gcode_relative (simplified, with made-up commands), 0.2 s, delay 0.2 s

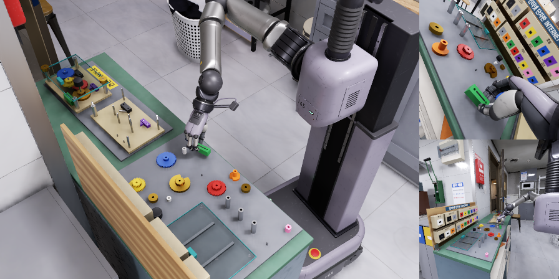R 408 -147 45, 0 0 -100, 89 46 -1, 13, tips 13 27 104, 20 53 105, 5 53 105, -8 34 51. Base. Camera 845 648 1054, -35 -58 -74, -85 52 0

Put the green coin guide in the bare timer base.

G91 G1 X23.3 Y-23.0 Z20.1 A0.2 B0.1 C-1.8 S0.1
M100 (ring) 0.0 0.5 -1.5
